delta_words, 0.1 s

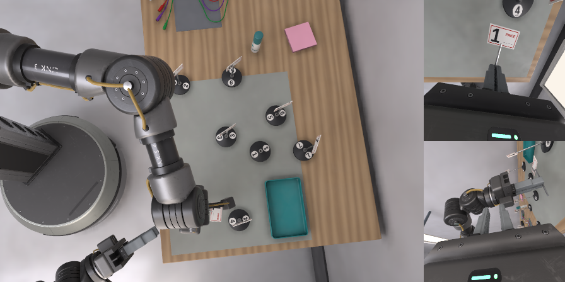R -136 840 -80, 85 -5 52, 0 99 11, 22. L -52 964 -30, -5 100 -5, -8 -5 -100, 3. Camera 1037, 0 99 15, 100 0 0

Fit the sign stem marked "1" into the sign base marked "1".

R right 0 L left 8 up 26 away 1 tipnear 3 cw 10 tipleft 2 close 3
